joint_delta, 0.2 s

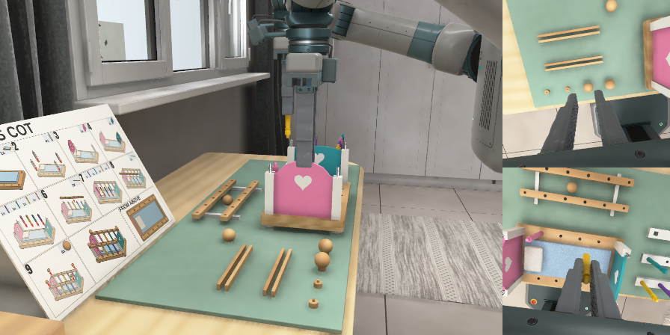R joints 105 30 -88 109 -74 95 -100, 535 -99 240, -1 -1 -100, 1 -100 1, 12. L joints 119 54 -107 132 107 -85 74, 442 256 206, 0 0 -100, 0 -100 0, 26. Torso joints 580. Base. Camera 343 985 374, 25 -94 -24, -97 -25 0

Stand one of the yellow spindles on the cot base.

R482420488464477471537488 L499500500500500501500500 B500500500
